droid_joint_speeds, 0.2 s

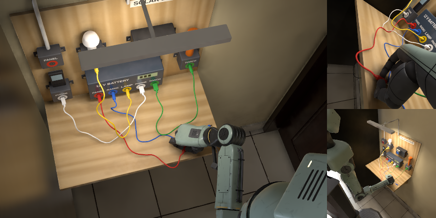R joints 44 -3 104 37 -87 -72, 453 -177 905, 7 -2 -100, 86 50 5, 0, tips 23 42 128, 25 66 131, 8 54 75, -14 52 67. Torso joints 789. Base. Camera 134 317 2405, 29 -32 -90, -64 -76 7

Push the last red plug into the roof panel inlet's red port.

[0.00, 0.00, -0.07, 0.01, 0.05, -0.06, 1.00, -0.005, -0.039, 0.015, -0.010, 0.042, 0.023, 0.000, 0.000, 0.000, 0.000, 0.000, 0.000, 0.000, 0.000, 0.000, 0.00]
